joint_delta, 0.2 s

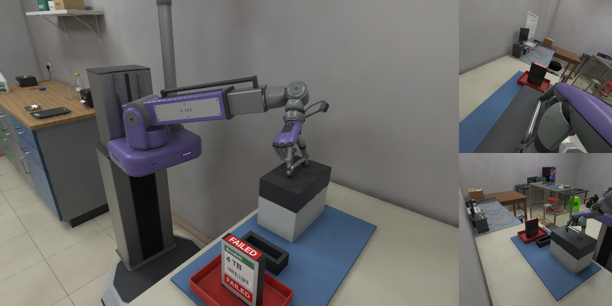R joints -31 101 99 -42 -98 114, 636 191 1049, 35 4 -93, 11 -99 -1, 53, tips 15 -3 123, 15 99 120, 7 33 70, -8 29 64, -17 31 57. Torso joints 617. Camera 1049 -438 1431, -68 60 -42, 66 75 1

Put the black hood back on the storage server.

R500495499501504503462t502526500i501477503m500500500r500500498l501500501
